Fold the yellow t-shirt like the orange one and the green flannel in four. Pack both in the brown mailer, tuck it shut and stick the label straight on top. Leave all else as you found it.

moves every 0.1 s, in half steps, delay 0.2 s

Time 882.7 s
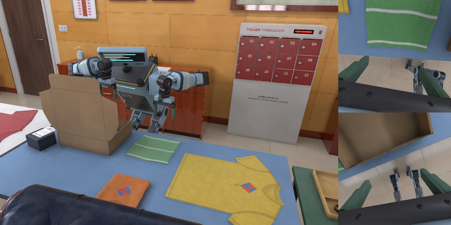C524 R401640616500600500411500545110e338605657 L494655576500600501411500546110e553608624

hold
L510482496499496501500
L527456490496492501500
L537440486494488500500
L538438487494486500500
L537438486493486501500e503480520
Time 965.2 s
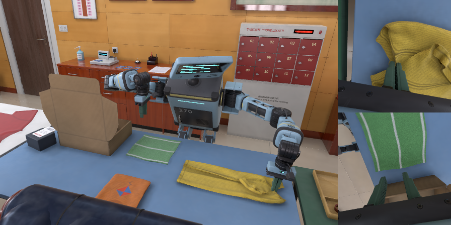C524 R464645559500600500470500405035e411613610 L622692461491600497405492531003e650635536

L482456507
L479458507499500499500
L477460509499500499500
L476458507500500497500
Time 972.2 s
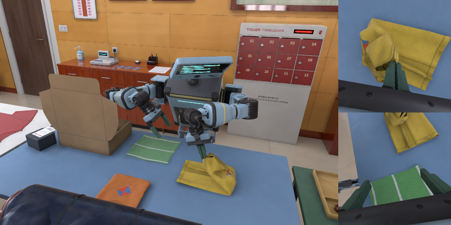C524 R496656532558579481456511411110e414630599 L542670487529594483410533527003e597618524

L472530509
L473534507499500499500
L476536507499500496500
L476536507
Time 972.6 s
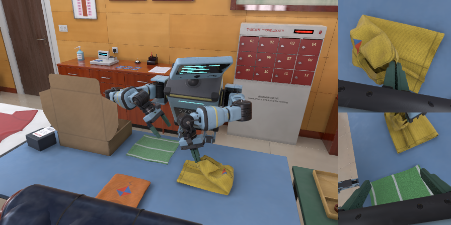C524 R496656532558579481456511411110e414631599 L536676489532593483410535527003e592620524

L477534506499500499500
L487522504
hold
hold
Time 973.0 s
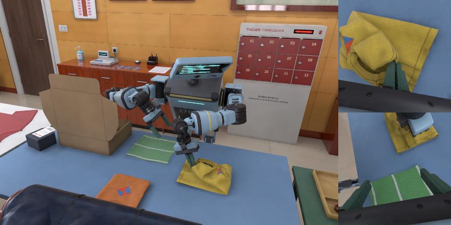C524 R496656532558579481456511411110e414631599 L531684491534592482411537526003e586625524

hold
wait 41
L492508503
L483516506
L480518506
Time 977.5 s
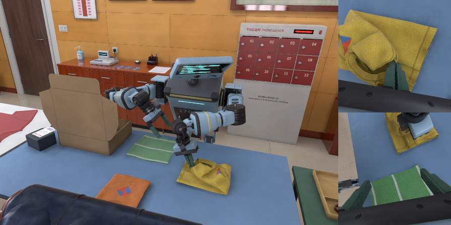C524 R496656532558579481456511411110e414631599 L531685491533592482411537526003e586625524

L482516504
L489510503
hold
hold
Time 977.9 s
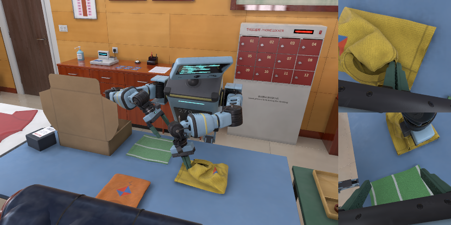C524 R496656532558579481456511411110e414631599 L527688492533592482411537526003e582627525

hold
hold
L500500500500500500518
hold
hold
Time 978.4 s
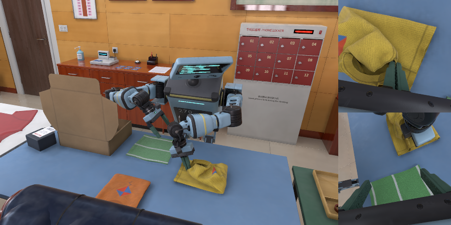C524 R496656532558579481456511411110e414631599 L526689493533592482411537526003e581628525

hold
L497498500
L492486503
L483474506501500504500e490482504
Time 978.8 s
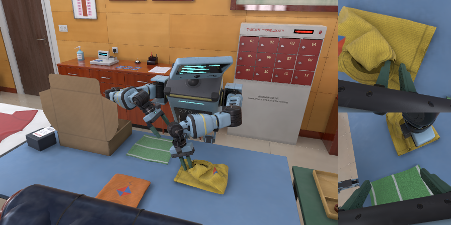C524 R496656532558579481456511411110e414631599 L526689493533592482411537526021e581628525

L477458509506506511500e500472503
L479452507509512514500
L489468503506508511500
hold
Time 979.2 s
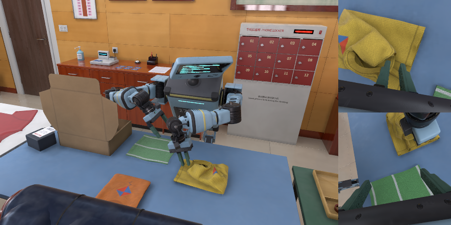C524 R496656532558579481456511411110e414630599 L523682494528595483410532530021e581624526

hold
hold
L501498501503502500507
L504484499506516503500
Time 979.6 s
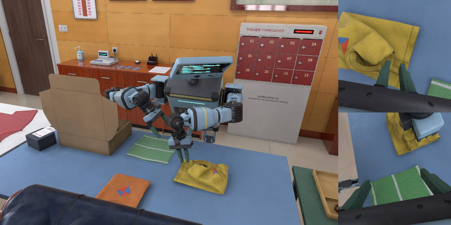C524 R496656532558579481456511411110e413630599 L522679494524596484410528532021e582622526

L510466496509528506507
L513460496510534507500
L513462496511534506506
L513468493511534506500
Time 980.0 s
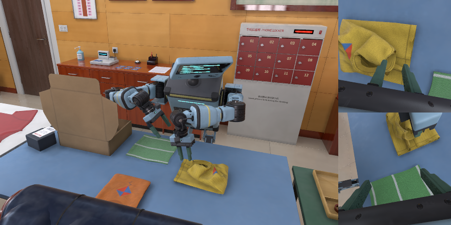C524 R496656532558579481456511411110e414630599 L523673493518597486416523550034e587620525

L516474493511534506500
L517480494509536506500
L518482493506536503505
L520482491504536501500e521490498
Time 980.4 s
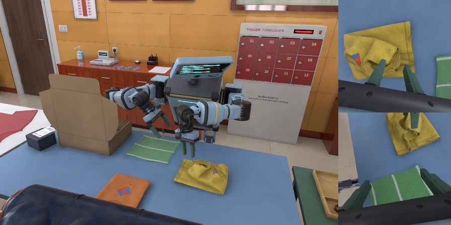C524 R496656532558579481456511411110e414630599 L527667492511599490432514572040e593619524

L520484491506536500500e521490498
L523484491506536500500e524494501
L523486491504536501505e525496500
L524484490504536501500
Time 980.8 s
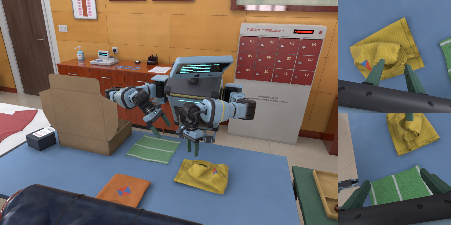C524 R496656532558579481456511411110e414630599 L530664490508599492451511587045e597618524

L525486491504536501500
L525488491504536501500
L527490490504536501505
L530492490506536500500
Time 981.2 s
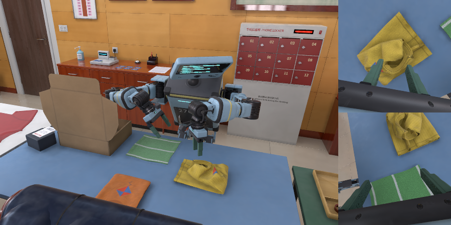C524 R496656532558579481456511411110e414630599 L536660488504600493477507597050e602617524

L530492490506536500500
L530492490504536501500
L531494488504536501505
L532496490504536501500e523496503
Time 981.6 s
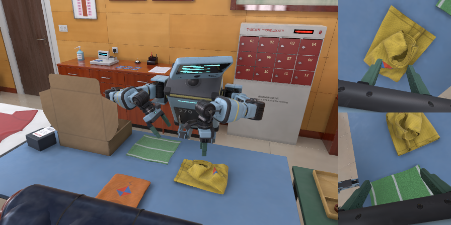C524 R496656532558579481456511411110e414630599 L542658486502600496504503600055e607618524

L530498490504534501500
L520498494503522500500
L507500499
hold
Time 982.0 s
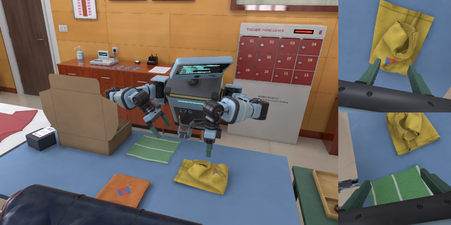C524 R496656532558579481456511411110e413631599 L549658483500600499530501595060e612618524

hold
R525508494501514504495
R549516490503530506490e520478474
R559518488503534508500e525468469
R555518490503536508495
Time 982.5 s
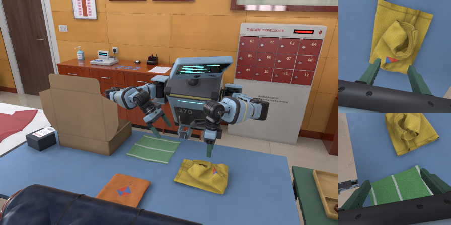C524 R500657531555580477449511414101e416628596 L549658484501600500531500595060e613618524

R551518488503536508500
R548518488504534507496
R545516486504534507500
R542516486501536507500
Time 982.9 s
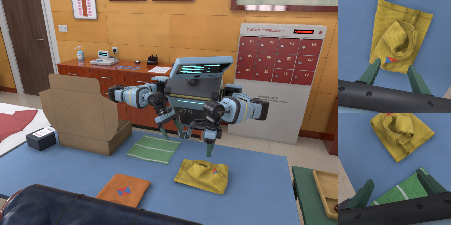C524 R512661529543584466428509431091e424622587 L549658483501600500531500595060e613618524

R540516486500536503500
R538516484499536499496e545482469
R537514483497536497500e546484470
R534512483497536497500
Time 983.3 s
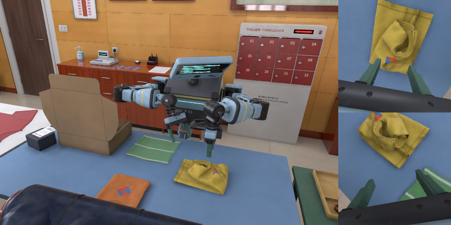C524 R520664526531586459414507450091e432619580 L549658483500600500531500595060e613618524

R532514484497536497500
R532512484496536499496
R532512484496536499500
R530512484496534496500
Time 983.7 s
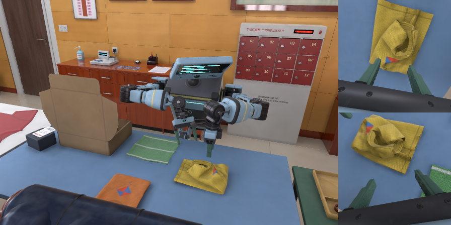C524 R529668522518584449403508478083e446617571 L549658483501600500531500595060e613618524

R527514487496534496500
R524512487497536497497
R524510487497536497500e559498483
R521510487496532499500e551496486
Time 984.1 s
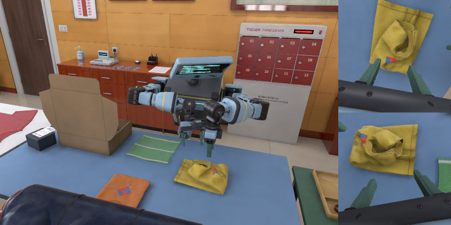C524 R535671519505582443401510505080e459618566 L549658483501600500531500595060e613618524

R513506493496520499500
hold
hold
hold
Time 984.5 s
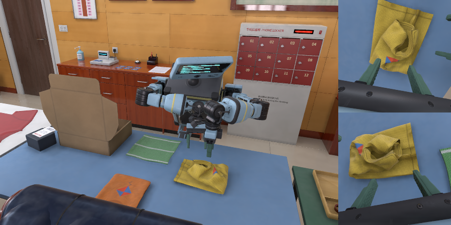C524 R539672516495581442403511523080e466618564 L549658483500600500531500595060e613618524

R503504486497502506493
R504510473492506511485
R505512469489508511500
R503512472489506511492
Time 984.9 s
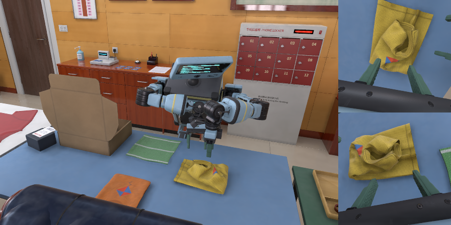C524 R539673515494580441404510524073e467618564 L549658484501600500531500595060e613618524

R498514473489506514500
R496514473490508513500
R497516475493506507500
R494518477496502504500
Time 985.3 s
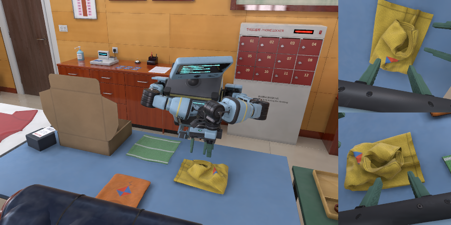C524 R539676509483574435404503529057e475619563 L549658483501600500531500595060e613618524

R493520479e508510497
R494522480e504508499
R494524480
R493522482
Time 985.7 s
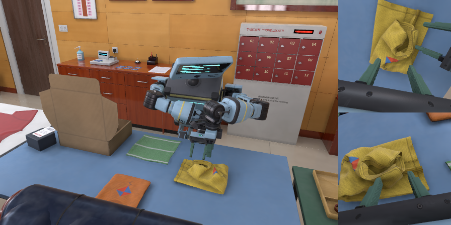C524 R538680504478571433405500532057e478621562 L549658483500600500531500595060e613618524

R496516490
hold
hold
R500498500
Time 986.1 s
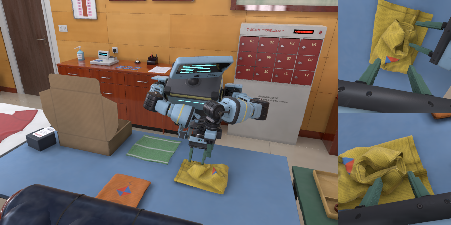C524 R537684500478571433405500531057e479624561 L549658483501600500531500595060e613618524

hold
hold
R501502499500500500479
R501502499500500500461
R501502499
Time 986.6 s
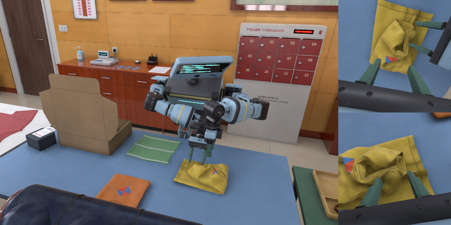C524 R537684500478571433405500531048e479624561 L549658483500600500531500595060e613618524

R501500499500500500490
R501500499500500500490
R500500500500500500490
R500500500500500500490
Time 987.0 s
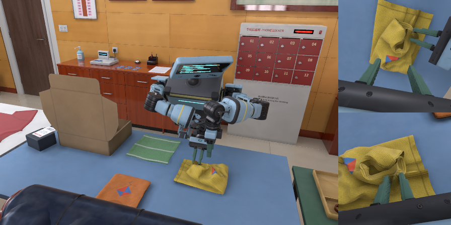C524 R537684500478571433405500531020e479624561 L549658483500600500531500595060e613618524

R500500500500500500495
R500500500500500500495
hold
hold
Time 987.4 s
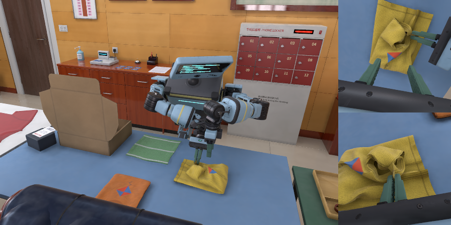C524 R537684500478571433405500531003e479624561 L549658483500600500531500595060e613618524

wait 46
R500498508 L490506496500486500500
R500496514 L482510493500474500500
R497496517 L479512493500470500500
R497496517 L480512492499470501500
R500496517 L480512492499470501500
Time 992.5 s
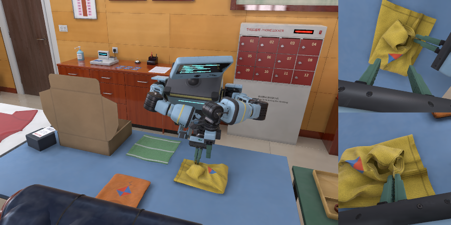C524 R537684502478571433405500531003e478624562 L546659483501600500519500598060e609618524

R500498517 L480510492500470500500
R499498518 L480510492500470500500
R499496518e499488501 L482512493500470500500
R497496517 L482512493500470500500
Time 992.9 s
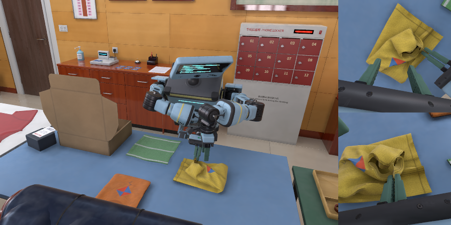C524 R537683505478571433405500531003e477623562 L543661481500600499498501600060e606619523

R500496517 L479510493500470500500
R499496516 L479510493499470501500e476496499
R497498517 L482510493499472501500
R499498510 L489506494500484500500
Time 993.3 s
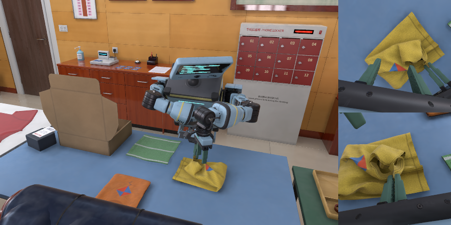C524 R537682509478571433405500531003e476621562 L538664479501600500475500597060e601621523

hold
hold
hold
hold
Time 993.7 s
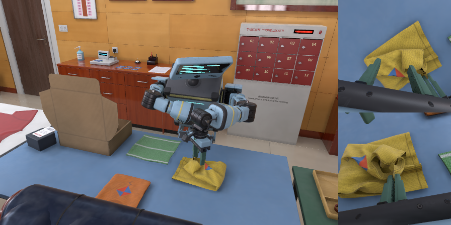C524 R536682511478571433405500531003e476621562 L536665478501600500463501593060e597620523

hold
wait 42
L494504506504488499500
L487508513510476496500
L485512516513472493500
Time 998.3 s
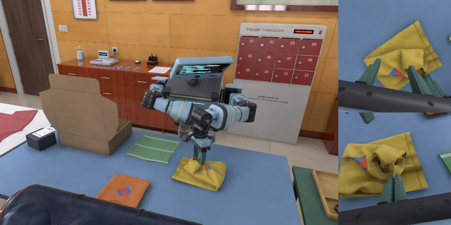C524 R537682511478571433405500531003e476621562 L536665479501600500462500592060e598620523

L486514517511472491500
L487518518511472491500
L490518518513474493500
L490518518511474494500
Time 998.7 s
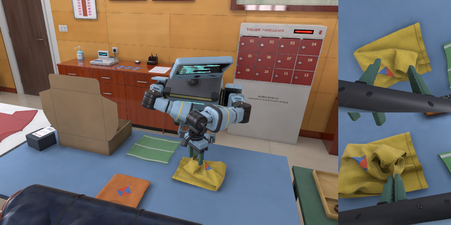C524 R537682511478571433405500531003e476621562 L533668482505599509443496582060e591622524

L490518518511472494500
L492518520513474493500
L493518518511474491500
L493520521511478491500
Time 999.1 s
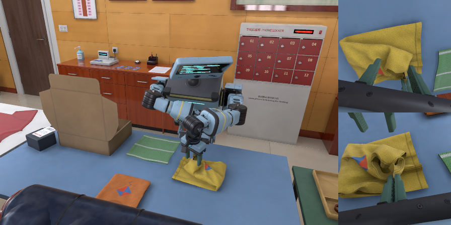C524 R537682511478571433405500531003e476621562 L530672486508598520427492568060e586625524

L496524521513482493500
L497526523513484490500
L499526521513484490500e487510504
L502528521508490494500
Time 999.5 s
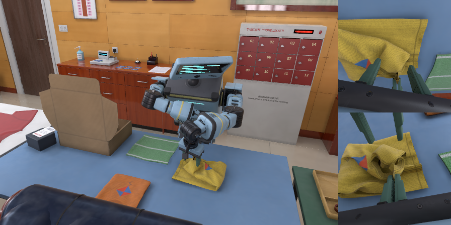C524 R537682511478571433405500531003e476621562 L529678492511594531416492553060e582629525

L504528516
L504530513500498500500
L504526510
L504516507
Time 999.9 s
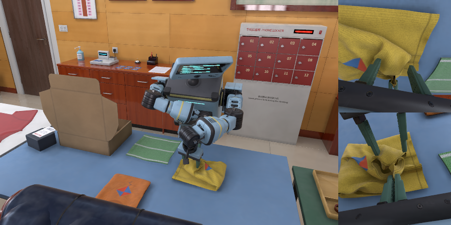C524 R537682511478571433405500531003e476621562 L530683495512593535413493549060e583631524

L501506501
hold
hold
hold
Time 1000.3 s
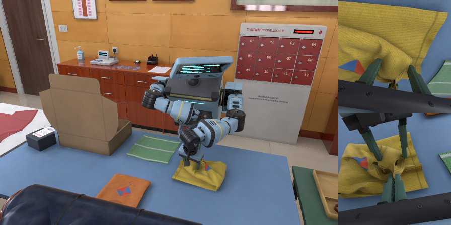C524 R537682511478571433405500531003e476621562 L530686496512593535413493548060e586633524

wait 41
L499500501500500500490
L499500504500500500490
L497500503500500500490
L500500500500500500490
L500500500500500500490
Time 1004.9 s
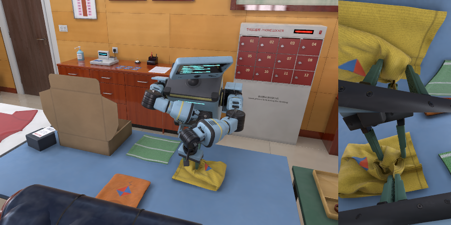C524 R537682511478571433405500531003e476621562 L530686497512593535413493548050e586633524

L500500500500500500490
L500500500500500500490
L500500500500500500490
L500500500500500500490
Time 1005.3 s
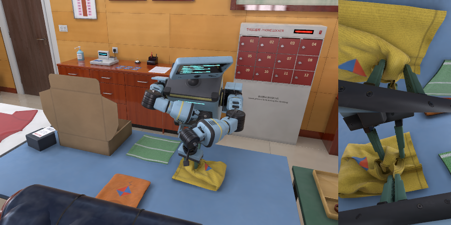C524 R537682511478571433405500531003e476621562 L530686497512593535413493548040e586633524

L500500500500500500490
hold
hold
hold
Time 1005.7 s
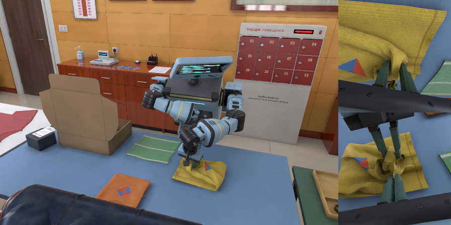C524 R537682511478571433405500531003e476621562 L530686497512593535413493548021e586633524

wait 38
L500500500500500500490
L500500500500500500490
L500500500500500500492
L500500500500500500495
hold
